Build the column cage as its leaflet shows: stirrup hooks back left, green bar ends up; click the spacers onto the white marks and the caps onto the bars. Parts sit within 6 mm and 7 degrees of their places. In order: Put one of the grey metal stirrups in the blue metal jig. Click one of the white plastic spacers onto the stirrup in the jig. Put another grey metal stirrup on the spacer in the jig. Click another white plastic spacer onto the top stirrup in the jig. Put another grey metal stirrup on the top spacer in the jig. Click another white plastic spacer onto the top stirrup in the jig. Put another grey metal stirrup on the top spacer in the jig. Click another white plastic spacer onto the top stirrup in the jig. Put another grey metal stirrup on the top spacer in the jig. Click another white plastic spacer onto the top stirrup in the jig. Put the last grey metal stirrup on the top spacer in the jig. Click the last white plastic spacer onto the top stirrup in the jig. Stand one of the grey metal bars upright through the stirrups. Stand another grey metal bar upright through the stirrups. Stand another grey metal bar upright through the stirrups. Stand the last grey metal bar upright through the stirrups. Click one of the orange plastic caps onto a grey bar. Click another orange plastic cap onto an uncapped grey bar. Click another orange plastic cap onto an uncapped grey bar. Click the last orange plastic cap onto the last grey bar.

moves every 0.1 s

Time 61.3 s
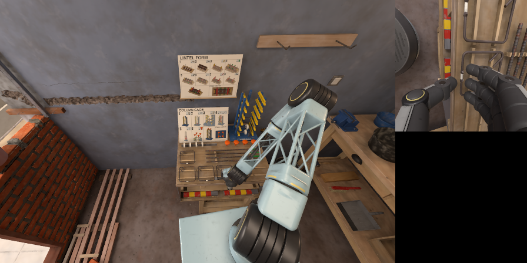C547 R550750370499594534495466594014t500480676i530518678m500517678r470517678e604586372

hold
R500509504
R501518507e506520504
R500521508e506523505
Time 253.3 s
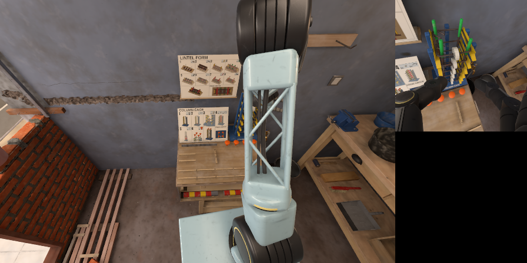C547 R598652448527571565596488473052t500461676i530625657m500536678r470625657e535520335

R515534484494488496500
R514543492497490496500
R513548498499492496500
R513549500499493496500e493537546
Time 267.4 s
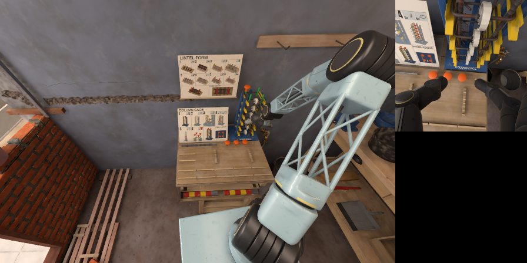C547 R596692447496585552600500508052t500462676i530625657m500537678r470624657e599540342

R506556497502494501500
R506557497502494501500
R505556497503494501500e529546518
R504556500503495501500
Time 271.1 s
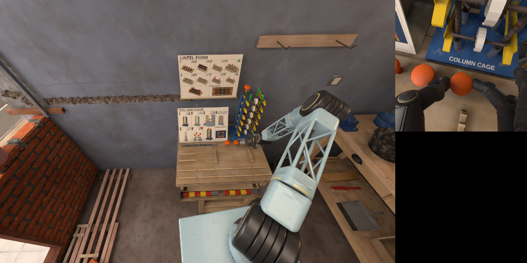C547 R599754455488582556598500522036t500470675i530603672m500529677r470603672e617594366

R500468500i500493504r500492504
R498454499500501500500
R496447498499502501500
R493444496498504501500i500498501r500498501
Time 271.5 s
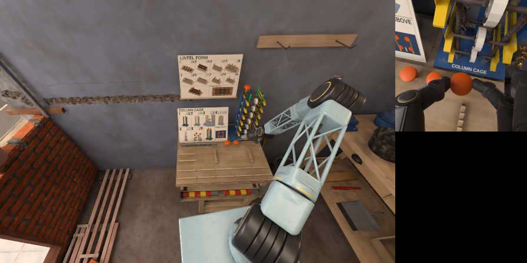C547 R599735455489582556598500520036t500470675i530598675m500529677r470596676e616579361

R492443494498505501500
R490444494498506502500
R491444495497506502500
R492444496497505501500
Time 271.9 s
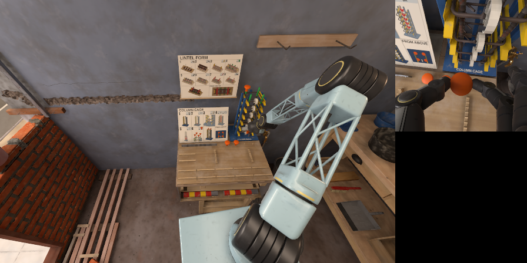C547 R596714452491583555599503512036t500470675i530597676m500529677r470595676e608558354

R492443497498504501500
R493444497498504501500
R497443498499503500500
R497443500500502500500
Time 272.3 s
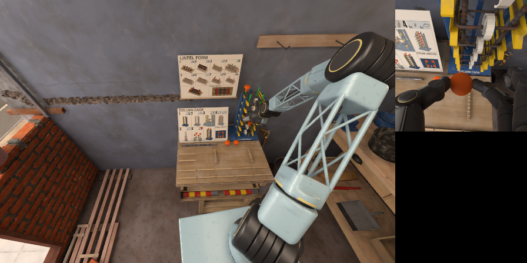C547 R593688451494584553600503506036t500470675i530597676m500529677r470595676e599541343

R497443501
R498443502501501499500e492473469
R499444502502500498500e492475469
R499444503502500498500e492477470
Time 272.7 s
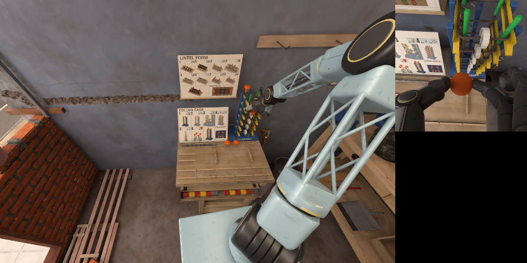C547 R592667452496584555600502505036t500470675i530597676m500529677r470595676e594529331

R500444506502500499500e492480473
R500447514502500499500e493486482
R499453523502499499500e494493492
R498465529e497500503
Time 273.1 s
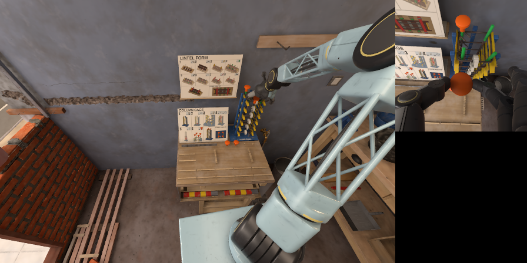C547 R592644459498582557600499505036t500470675i530597676m500529677r470595676e591523323

R498477528
R499489517
R500496506
hold
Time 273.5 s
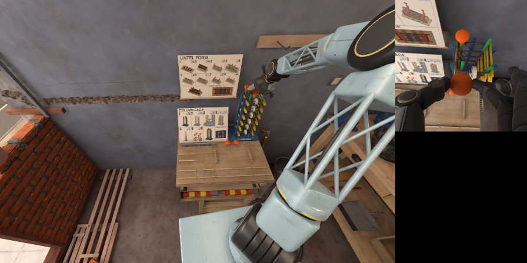C547 R592639465498582557600499505036t500470675i530597676m500529677r470595676e591524325

hold
R500502515
R501504529
R501506536
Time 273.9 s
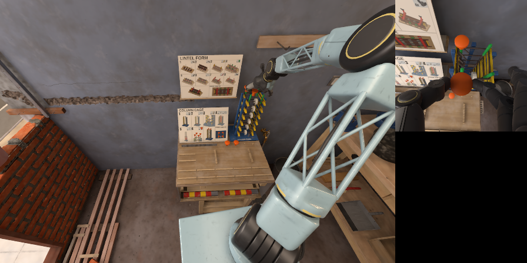C547 R592641472497582557600499505036t500470675i530597676m500529677r470595676e591527330

R501506532501500500500
R500506522
R500510513
R499514507
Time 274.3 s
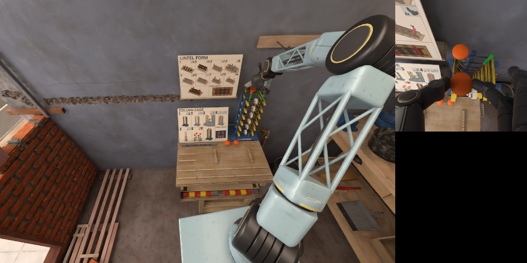C547 R592643480497582557600500506036t500470675i530597676m500529677r470595676e592533338

R500516503
R501510500
hold
hold
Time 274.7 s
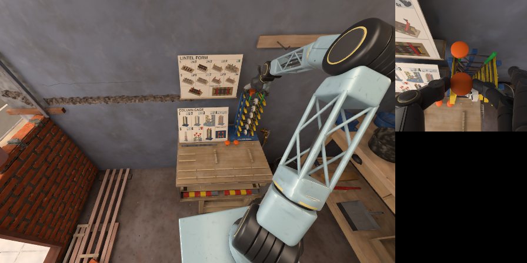C547 R592648481497582558600499505036t500470675i530597676m500529677r470595676e592534340

hold
R497506497
R496511494
R496514494
R498513496
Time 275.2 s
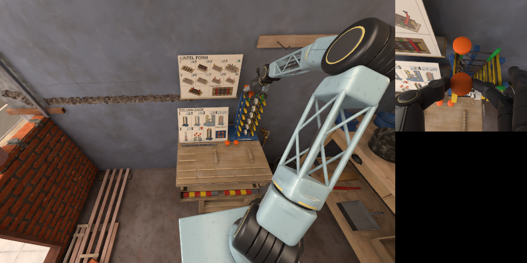C547 R591651479497581558600499505036t500470675i530597676m500529677r470595676e591534341

R499515498e503505504
R500513499
R501509499
R501503501
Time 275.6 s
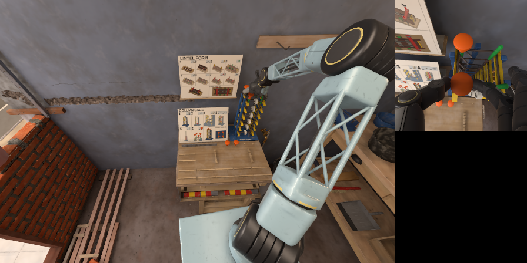C547 R591653479498581559600499505036t500470675i530597676m500529677r470595676e592535342

R500498501
R500494501
R500493500
hold
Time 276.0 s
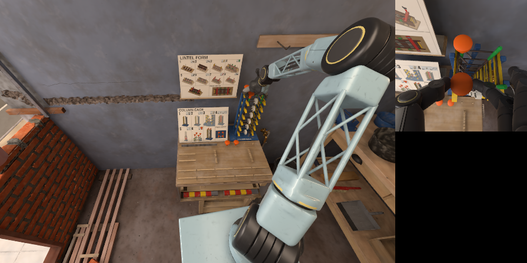C547 R591651479498582558600499505036t500470675i530597676m500529677r470595676e591534340

hold
hold
R500502500
R500505500t500525491m500462483
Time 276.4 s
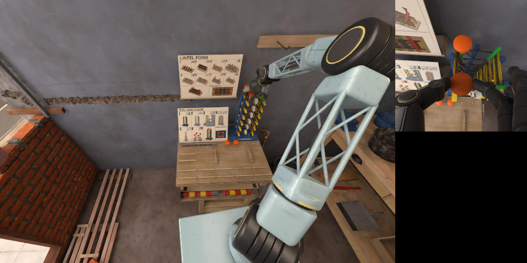C547 R591652479498582558600499505036t500470675i530597676m500529677r470595676e591534340

Rt500509498m500486497
Rt500499500m500500501
Rm500501500
R500501499t500500499
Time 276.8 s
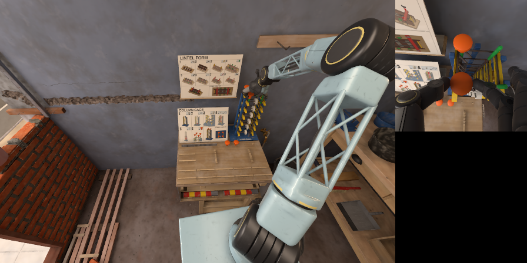C547 R591652479498581558600499505041t500468675i530597676m500531678r470595676e591534341

Rt500500499m500500499
Rt500498500m500502500
Rt500494500i500509495m500505500r500510495
Rt500493501i500516490m500506500r500517491
Rt500495501i500516490m500504500r500517490
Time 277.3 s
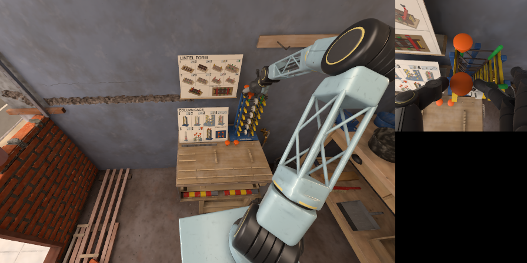C547 R591653479497582558600499505049t500463675i530604672m500536678r470603672e592535341

Rt500498501i500516489m500501500r500516489
Ri500513490r500513490
Ri500510492r500511491
Ri500506495
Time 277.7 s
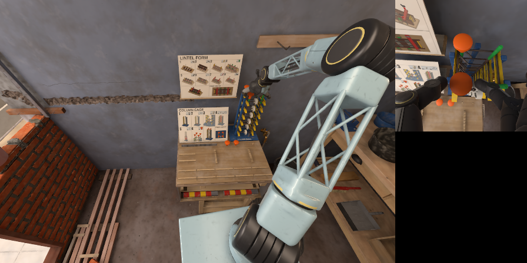C547 R591653479497582558600499505052t500461676i530621660m500537678r470621660e592535341

hold
R500498499i500502499
R500487497
R500476493
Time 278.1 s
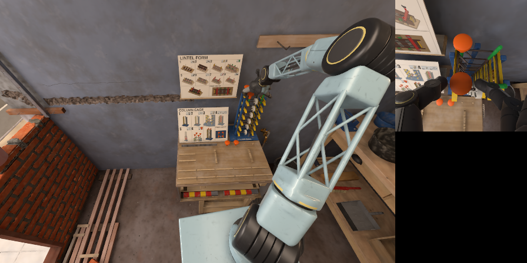C547 R591651478497582558600499505052t500461676i530625657m500537678r470624657e592534339

R500477481
R501486469r500501500
R503495456
R503499450e504480463
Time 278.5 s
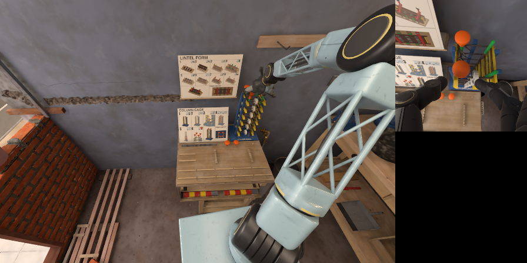C547 R592644467498581558600499505052t500461676i530625657m500537678r470625657e590526329

R501508451499499501500
R499520458
R496537473499498501500
R494549486499497501500
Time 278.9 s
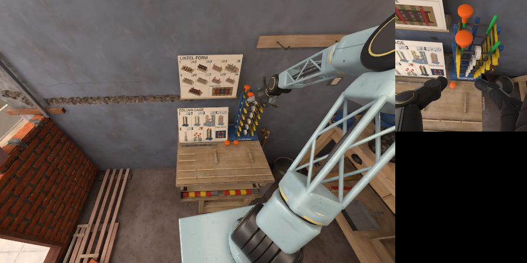C547 R591652450496581558600500506052t500461676i530625657m500537678r470625657e592522321

R493556494499496502500
R494556496499497502500
R493556496499497502500
R492556497499497501500
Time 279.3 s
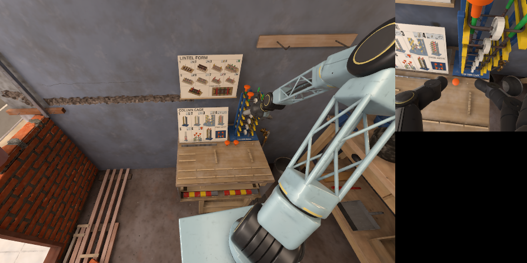C547 R588672447492582557599502511052t500461676i530625657m500537678r470625657e599532331

R493557497500497500500
R493556497500497500500
R492555497500497500500
R493556497500497500500e501533534
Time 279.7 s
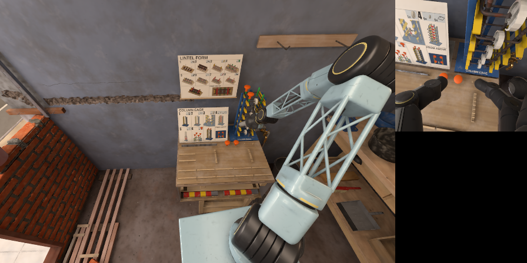C547 R585698446488582556599503516052t500461676i530625657m500537678r470625657e603545345

R493556497501497499500e498535535
R492556497501497498500
R493556499500498498500
R494556502500498499500
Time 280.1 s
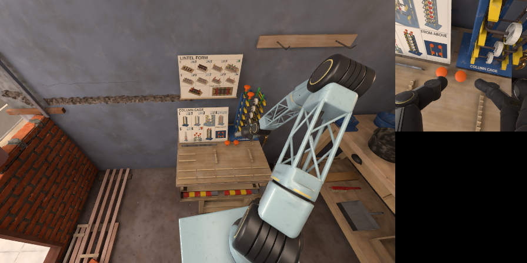C547 R582722445487582556598502521052t500461676i530625657m500537678r470625657e602560359

R496555507501498499500
R497553510
R498544512
R499534510500501499500e491530519
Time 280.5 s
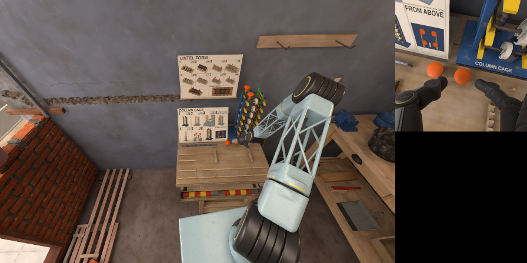C547 R581744449486582556597501523052t500461676i530625657m500537678r470625657e604579369

R500518506
hold
hold
hold
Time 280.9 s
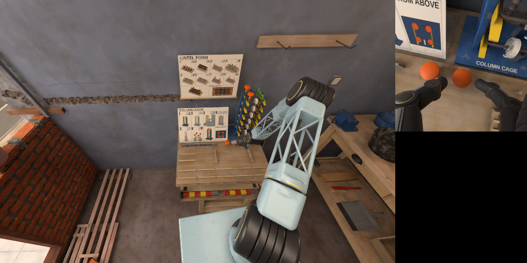C547 R581748451487582556598500522052t500461676i530625657m500537678r470625657e601583373

R500507504
R500513508
R500516509
R500513508
